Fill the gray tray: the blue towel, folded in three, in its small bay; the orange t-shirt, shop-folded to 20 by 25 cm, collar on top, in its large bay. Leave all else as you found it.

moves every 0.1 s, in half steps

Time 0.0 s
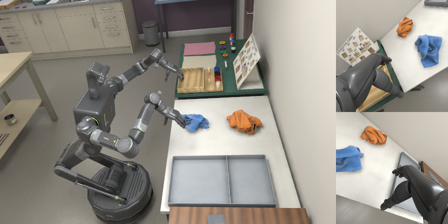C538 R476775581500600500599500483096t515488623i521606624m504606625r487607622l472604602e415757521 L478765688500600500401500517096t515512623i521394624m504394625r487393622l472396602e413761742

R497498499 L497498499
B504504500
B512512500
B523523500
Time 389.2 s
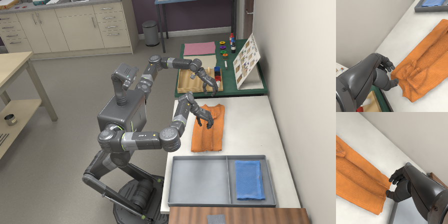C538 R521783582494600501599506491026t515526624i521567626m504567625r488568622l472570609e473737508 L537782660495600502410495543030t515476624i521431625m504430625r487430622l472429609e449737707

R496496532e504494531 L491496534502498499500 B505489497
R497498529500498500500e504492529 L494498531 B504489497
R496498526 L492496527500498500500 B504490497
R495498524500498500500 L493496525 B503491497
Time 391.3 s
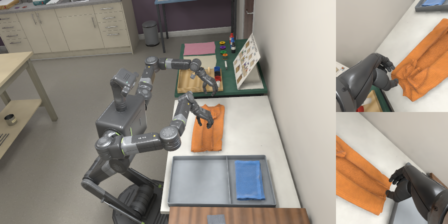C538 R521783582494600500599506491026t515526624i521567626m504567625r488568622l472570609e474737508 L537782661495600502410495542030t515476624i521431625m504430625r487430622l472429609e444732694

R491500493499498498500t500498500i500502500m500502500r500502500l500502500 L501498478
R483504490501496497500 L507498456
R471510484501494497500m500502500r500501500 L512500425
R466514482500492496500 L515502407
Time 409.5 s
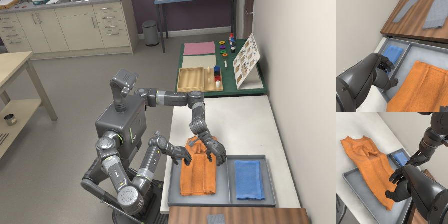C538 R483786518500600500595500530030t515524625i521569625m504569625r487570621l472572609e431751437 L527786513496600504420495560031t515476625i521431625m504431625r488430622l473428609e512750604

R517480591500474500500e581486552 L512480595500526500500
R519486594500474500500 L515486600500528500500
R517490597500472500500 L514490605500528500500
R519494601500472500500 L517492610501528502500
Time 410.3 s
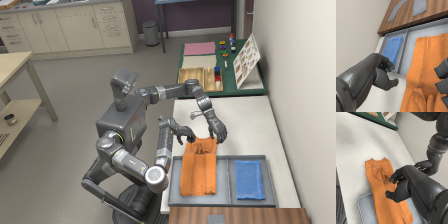C538 R490783550499600500582501557030t515524625i521569625m504569625r487570622l472572609e456749458 L533783547497600504442495581030t515476625i521431625m504431625r488430622l473428609e508752640

hold
hold
hold
R501498517498494501500t500501500i500499500r500499500l500499500 L501500517500506500500t500499500i500501500m500501500r500501500l500501500
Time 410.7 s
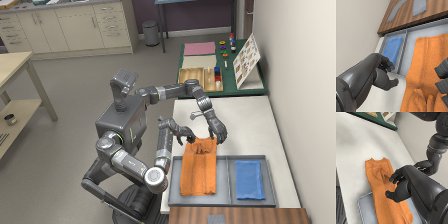C538 R490783549499600501582500557030t515524625i521569625m504569625r487570622l472572609e456750458 L533783547497600505442495581030t515476625i521431625m504431625r488430622l473428609e508752640

R502500536498486501500m500499500 L502500534497514499500
R505502559498478501500 L505502557497520497500
R509504572498474501500e536498554 L506504569495526498500
R510508579498472501500e538498558 L508508575495528498500
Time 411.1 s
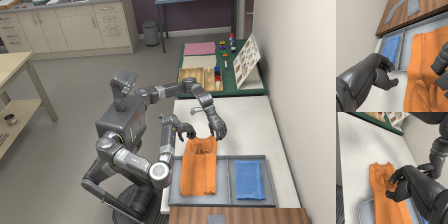C538 R491783557499600499576502565028t515525625i521569625m504568625r487569621l472571609e461749466 L533783554499600503450497587029t515475625i521431625m504432625r488431621l473429609e503753650

R511512576500470500500 L508512575493530499500
R509516572500470500500 L506516571493530499500
R509518568500470500500 L507516567495530498500e461502556
R508522564498472501500 L506520565494530496500
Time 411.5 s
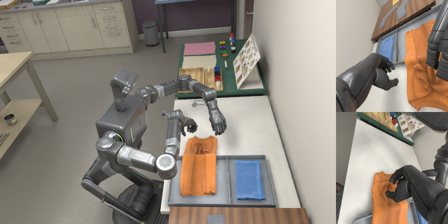C538 R493787574498600498559503581028t515525625i521568625m504568625r487569621l472571609e468751478 L536787570500600498471502596029t515475625i521431625m504432625r488431621l473429609e496755662

R507524562498472501500 L505524563494530496500
R508532560498472501500e517510556 L504532559495530498500
R506540556498472501500e516496552 L503542558496528500500
R507554551498472501500e514504553 L502556556494528501500
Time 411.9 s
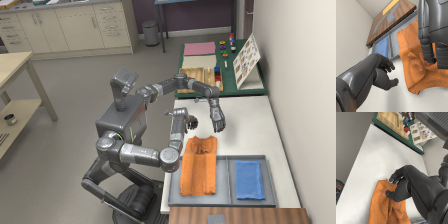C538 R495792585498600496544505590028t515525625i521568625m504568625r487569621l472571609e471752489 L537792581501600494489506599029t515475625i521431625m504432625r488431621l473429609e489756669

R507564547498472501500e509522553 L502566551494526501500
R506562539498478501500 L502560540496522500500
R503546527498484501500 L501546528497518499500
R499526513 L497524514
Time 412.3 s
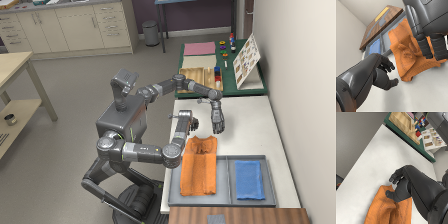C538 R497805594497600493527508596028t515525625i521568625m504568625r487569621l472571609e472756498 L538805591500600490506510599029t515475625i521431625m504432625r488431621l473429609e486760672

L495508504
L497498499
hold
L499498498500500500500
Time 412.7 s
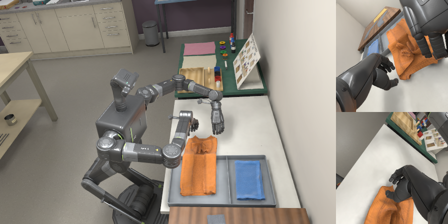C538 R497806595497600493526508596028t515525625i521568625m504568625r487569621l472571609e472757499 L537807592500599490508510599029t515475625i521431625m504432625r488431621l473429609e486760672

hold
hold
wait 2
R496498495 L497496497
hold
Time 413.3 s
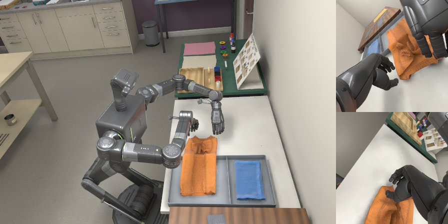C538 R497806594497600493526508596028t515525625i521568625m504568625r487569621l472571609e472757499 L537807592499599490508510599029t515475625i521431625m504432625r488431621l473429609e486760672

L497496497
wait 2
L497498499
R497508499 L497510497
R498530501 L496530495
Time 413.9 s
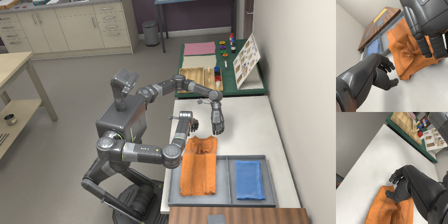C538 R497806594497600493526508596028t515525625i521568625m504568625r487569621l472571609e472758499 L537807591500599490508510599029t515475625i521431625m504432625r488431621l473429609e486761672

R498548501 L494548496
R500554500 L494554496
R499542498 L494544496
R497522499
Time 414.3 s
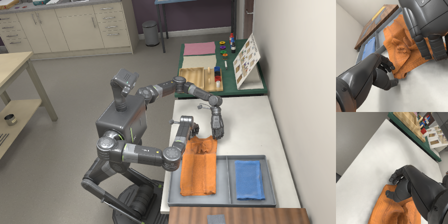C538 R497817594497600493526508596028t515525625i521568625m504568625r487569621l472571609e471763499 L537817591499599490508510599029t515475625i521431625m504432625r488431621l473429609e486764671

hold
R497498499
hold
L499498498
R497502499 L499502498
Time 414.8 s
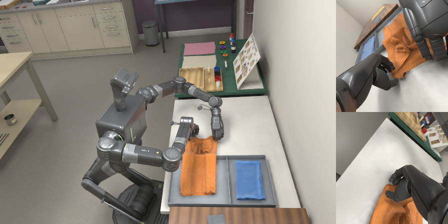C538 R497818594497600493526508596028t515525625i521568625m504568625r487569621l472571609e471764499 L537818591499599490508510599029t515475625i521431625m504432625r488431621l473429609e486764671

R497506499 L497506499
R499508498 L497508499
R499508498 L497508499
R497508499 L499510498
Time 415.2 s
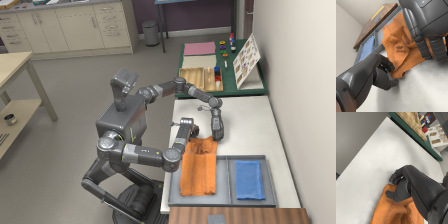C538 R497819594497600493526508596028t515525625i521568625m504568625r487569621l472571609e471765499 L537819590500599490508510599029t515475624i521431625m504432625r488431621l473429609e486765670

R497508499 L497510499
R497508499
R498506496 L497508499
L497506499
hold
Lt499500500
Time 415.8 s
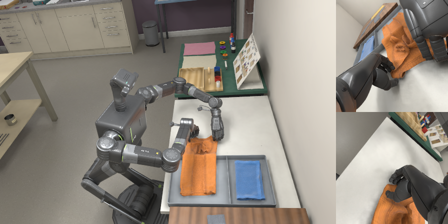C538 R497820595497600494526507596028t515525625i521568625m504568625r487569621l472571609e470765499 L537819590500600490508510599029t515475624i521431625m504432625r488431621l473429609e486765670

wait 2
Rt500506500i500496500m500495500r500495500l501495500 L497506497t500496500i500504500m500505500r500505500l500505500
R498504494 L498506494
R496504491i500495500m500495500r500495500l500495500 L497504493t500495500i500504500m500505500r500505500l500505500
R498504490t500506500i500495500m500495500r500495500l500495500 L496504491t500495500i500504500m500505500r500505500l500504500
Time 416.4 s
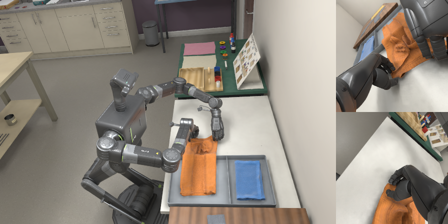C538 R496820594497600493526507596019t514529625i521564625m504563625r487564622l472566609e470765499 L537819590500600490508510599021t515472624i521436625m504437625r488436622l473435609e486765670

R498504490t501505500i500495500m500495500r500495500l500495500 Lt500495500i500504500m500505500r500505500l500504500
R498504490t500505500i500495500m500495500r500495500l500495500 L497504493t500495500i500504500m500505500r500505500l500504500
R498504490t500506500i500495500m500495500r500495500l500495500 L497504493t500495500i500504500m500505500r500505500l500504500
R499502492t500506500i500495500m500495500r500495500l500495500 L495504493t500495500i500504500m500505500r500505500l500504500
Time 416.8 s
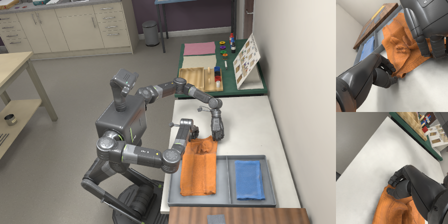C538 R496820593497600493526508596009t515534625i521559626m504558625r487558622l472560609e470765498 L536820589500599490508510599012t515468625i521440625m504442625r488442622l472439609e486766669

R499504492t500506500i500494500m500495500r500495500l500495500 L495504493t500494500i500504500m500505500r500505500l500504500
R498504490t500507500i500493500m500494500r500494500l500495500 L495504493t500494500i500504500m500505500r500505500l500504500
Rt500508499i500493499m500494499r500494500l500495500 Lt500493499i500505500m500505500r500505500l500504500
Rt500503499i500491498m500494499r500494500l500495500 Lt500492499i500505500m500506500r500505500l500505500
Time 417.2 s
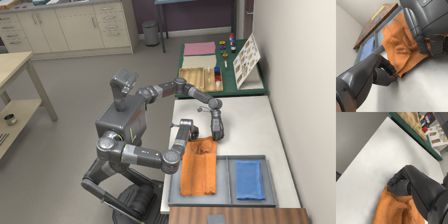C538 R496819592497600493526507596000t515538626i521553626m504553626r487551622l472553609e470765497 L536819587500599490508510599003t515464625i521446626m504447626r488449622l472445609e487766669

Rt501510497m500497499r500495499l500495500 L497506497t500492499i500505500m500506500r500505500l500505500
R498504496t502523491i499486495m501494497 L497506499t500497499i500506499m500501499l500505500
Rt504536483i498481491m501491494 Li500507498
R498504496t505539480i497478490m501489494 Lt501482494i499508497m501506497
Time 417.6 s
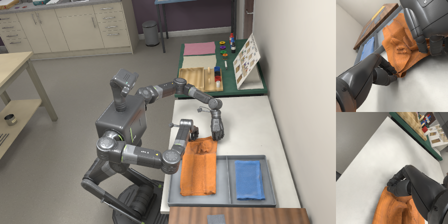C538 R496819592497600493526507596000t515539625i521552626m504552626r487547621l472549609e470765497 L536819587500599489508511599000t515464625i521449626m504449625r488453622l472450609e487766669

Lt503469487i498514494m501510496
Rt505538480 L496504502t505460480i498519490m501512494
Lm501510495
hold
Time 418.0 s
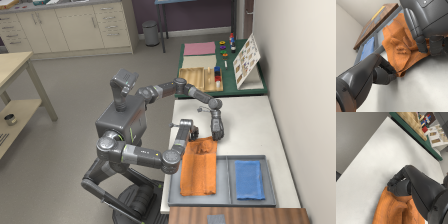C538 R496819592497600493526507596000t515539625i521552626m504552626r487547621l472549609e470765497 L536819587500599489508511599000t514460625i520447626m505451626r488453622l472451609e487766669

hold
Lm500511494
R498502496
R498498496 L496500500
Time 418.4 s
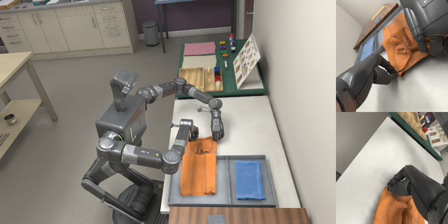C538 R496819592497600493526507596000t515540625i521552626m504552626r487547621l472549609e470765497 L536819587500599489508511599000t516460625i521447626m508450626r488453622l472451609e487766669

R498492496 L496494500
R499482498 L496484500
R498472496502500499500 L497472499
R496462495504498498500 L498462494502500499500
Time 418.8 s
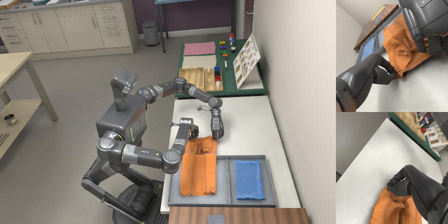C538 R496816591498600493526507596000t514540625i521552626m504552626r487547621l472549609e470764496 L536816587500599490508510599000t516460625i521447626m508450626r488453622l472451609e487765670

R494454492506498498500 L498454490504500500500
R495446487506500498500 L496448486504502500500
R494444481506500498500 L497444482504502500500
R493444479506500498500 L496442480504500500500
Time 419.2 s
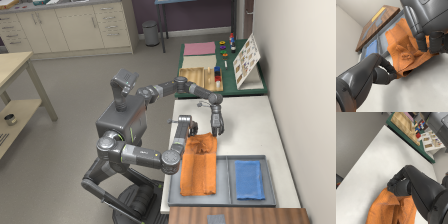C538 R496807589499600497526503597000t514540625i521552626m504552626r487547621l472549609e470760492 L536808585499600492509508599000t516459625i521447626m508450626r488453622l472451609e489763668

R493444475506500498500 L495442474506500499500
R492444471506500498500e495472467 L494444470506500499500
R492444462506500498500 L492444462
R490444456 L490444456504500500500
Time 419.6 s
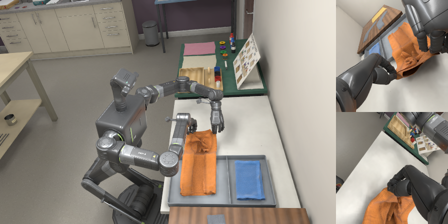C538 R495795583501600501526499597000t514540625i521552626m504552626r487547621l472549609e469755485 L535795579499600496509504600000t516459625i521447626m508450626r488453622l472451609e493760664

R490450456504500500500 L491450458504500500500
R491458465 L491458465504500498500
R494474476 L494472476502500499500
R495486489502500499500 L495486489
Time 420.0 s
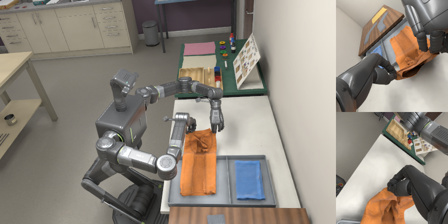C538 R493788576501600503526497597000t514540625i521552626m504552626r487547621l472549609e467752478 L534788573500600499509501600000t516459625i521447626m508450626r488453622l472451609e497758659

hold
R499498498500500500500
hold
hold
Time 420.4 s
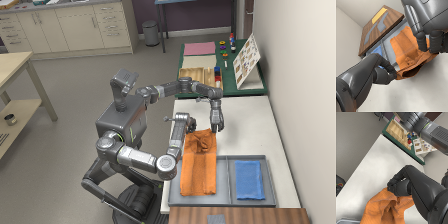C538 R494788576501600503526497597000t514540625i521552626m504552626r487547621l472549609e467752477 L534788573500600498509502600000t516459625i521447626m508450626r488453622l472451609e497758659

hold
R495488487502500499500 L496488484502500499500
R493476473 L494476470e517486480
R490464450504500498500 L490462450504500498500
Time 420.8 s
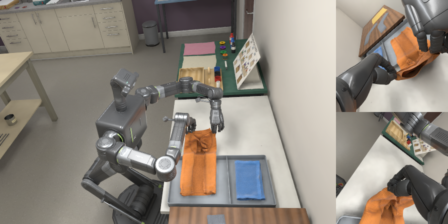C538 R493785573501600504526496597000t514540625i521552626m504552626r487547621l472549609e466752475 L534786569500600499509501600000t516459625i521447626m508450626r488453622l472451609e499757657

R487458438506500498500 L487458438504500500500
R485458430507500497500 L485458430506500499500
R486464427506500499500e460492437 L487464429
R486472426506500499500 L486470427506500498500
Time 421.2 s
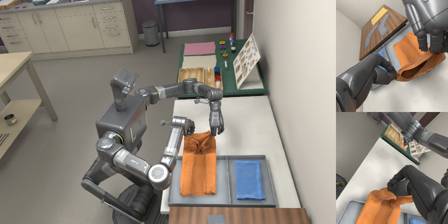C538 R491778559503600508526491596000t514540625i521552626m504552626r487547621l472549609e459751463 L531778556500600503509497600000t516459625i521447626m508450626r488453622l472451609e505753646

R485476424506500499500 L486476426
R484484422506500499500 L484482422504500500500
R485484419 L485484419504500500500
R485488419504500498500 L484486418506500499500
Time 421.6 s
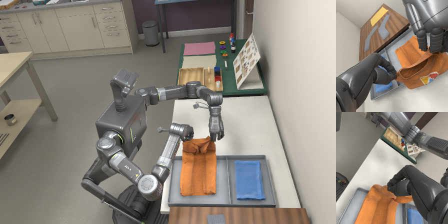C538 R489775544503599512526487596000t514540625i521552626m504552626r487547621l472549609e449752451 L529775540500600506509494599000t516459625i521447626m508450626r488453622l472451609e510750632

R483492420506498498500 L483490420506500498500e514478425
R483498420506498499500 L483498420504500498500
R483504420506500499500 L485504419504500498500
R485512419506500499500e427514457 L486512421504500498500
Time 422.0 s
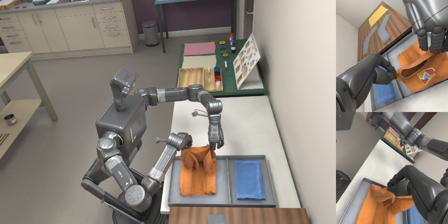C538 R486775528505598517525483595000t514540625i521552626m504552626r487547621l472549609e436755441 L526775524500599510509490599000t516459625i521447626m508450626r488453622l472451609e512747617

R486516421506500498500 L486514421504500498500
R488520425506500498500 L486520426506500498500
R486524427506500498500 L485522428
R485530430504500500500 L486528432504500498500
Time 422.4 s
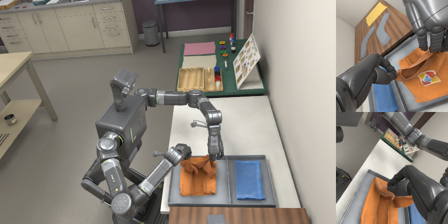C538 R483780513506598521525478594000t514540625i521552626m504552626r487547621l472549609e421759434 L524780509501599513509487599000t516459625i521447626m508450626r488453622l472451609e511747601

R487534434504500500500 L488534436504500500500
R489540437504500500500 L489542437506500499500
R490546441506500498500 L490546441
R490548450506500498500 L491546449504500498500e479508441
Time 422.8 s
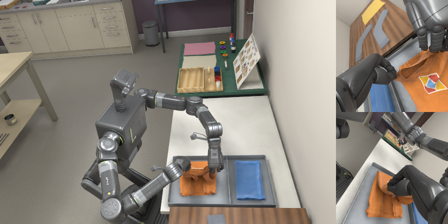C538 R481788500507597525525474593000t514540625i521552626m504552626r487547621l472549609e409762431 L522789497501599517509483598000t516459625i521447626m508450626r488453622l472451609e508749587

R491548458506500498500 L493546457504500498500
R493548464504500498500 L491546465504500498500
R494550466504500498500e473508498 L493550468504500498500e479504457
R495550474504500500500e478508499 L493550475504500498500e480502463
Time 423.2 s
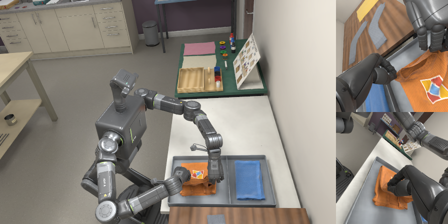C538 R480798493508596528524471592000t514540625i521552626m504552626r487547621l472549609e402764430 L521799489502598521509479597000t516459625i521447626m508450626r488453622l472451609e504751578

R495548478504500500500 L496546480504500498500e481508465
R495546487504500498500 L495544487e484518472
R496542491504500498500 L498542490502498499500e485520476
R498540494504500498500 L498538494502498499500
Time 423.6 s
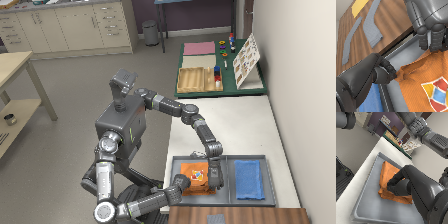C538 R479808490508595531524468591000t514540625i521552626m504552626r487547621l472549609e399767431 L520808486502597523508477597000t516459625i521447626m508450626r488453622l472451609e501753573

R498536496504500498500 L498536496502500499500
R499528498 L497528499502500499500
R498518501 L498520501502500499500
R499508503
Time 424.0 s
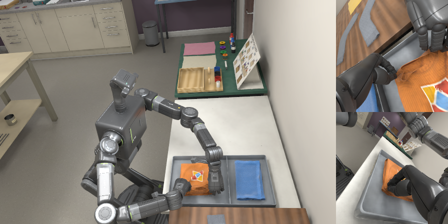C538 R479813489509594533524466591000t514540625i521552626m504552626r487547621l472549609e399769432 L520813485502597524508476597000t516459625i521447626m508450626r488453622l472451609e499756571

R499502503500500500500
L499498503
hold
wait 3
R500498504 L498498505
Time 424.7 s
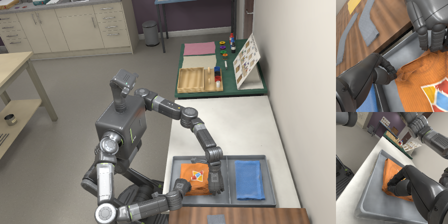C538 R479813489509594533524466591000t514540625i521552626m504552626r487547621l472549609e399770432 L520813485502597524508476597000t516459625i521447626m508450626r488453622l472451609e499756570

R501498506 L499498507
hold
hold
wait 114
R498498501t505535482i498479491m500490494r500501501l500501500 L498498501t504466482i499519491m497510494r500499500l500499500
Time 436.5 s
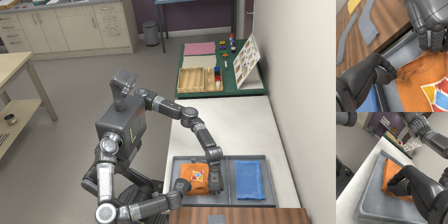C538 R480813490509594533524466591000t514540625i521552626m504552626r487547621l472549609e399770432 L520813486502597524508476597000t516459625i521447626m508450626r488453622l472451609e499756571

R497496499t503520491i500495498m500499497r500509501l499507501 L500496500t502482491i500508495m497501497r499492501l499493501
Rt501496498i500509500m500512500r500514501l499516501 L499496498t500505498i501492499m498486500r499484501l498484501
R497496499t501484499i499516500m501512499r500523501l500519500 L497496499t501519501i501487499m499478502r500481501l500482500
R497496497498500501500t501480500i499517499m501515499r500515500l501513500 L497496497t500522502i500485500m499480502r501489499l501488500
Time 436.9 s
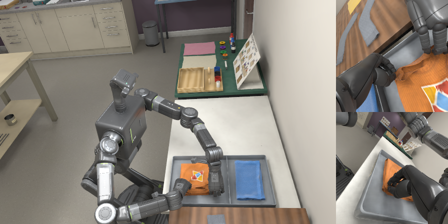C538 R479813489509594533524466591008t515537623i521559626m504561625r487561622l471563610e399769432 L520813485502597524508476597007t515462623i521440625m505440625r487439623l471437610e498756570

R498496494496500502500t500486501i500512499m500509500l501507499 L498496494t500515502i500490501r501492499l501492499
R497496493494500501500t500495500i500504499l501504499 L497494493t500505500i500497500m500497500l501496500
R497496493494500501500m500501501 L496496491
R496494491492500501500t500501500 L496494491
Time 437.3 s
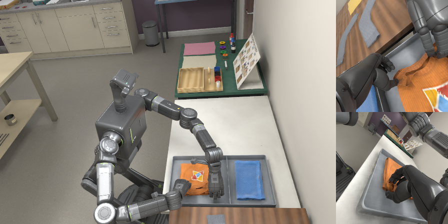C538 R479813487508595530524469592031t515524624i521570625m504570625r487569622l472571609e398768431 L520813484502597524508476597030t515476624i521431625m504430625r488431622l472429610e497756568

R497492488490500502500l500501500 L495494487496500502500r500499500
R496490486488500503500 L495490483494500501500
R496486486486500504500 L494488481489500500500
R498478490484504504500 L494480485489498500500
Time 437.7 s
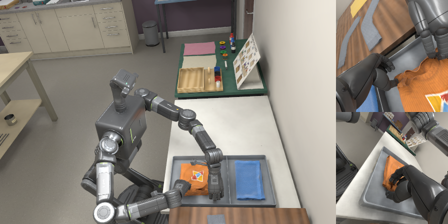C538 R478812484507597524525475594030t515524624i521569625m504570626r487569622l472572609e398766431 L519812480501598522508478597030t515476624i521431625m504430625r488430622l472429610e495756566

R498468496481506506500 L498470494487494501500
R497452503479510507500 L501452502487488501500
R496438506479514507500 L502440506487484499500e528468534
R496436506485522506500 L503438507491480499500e524452531
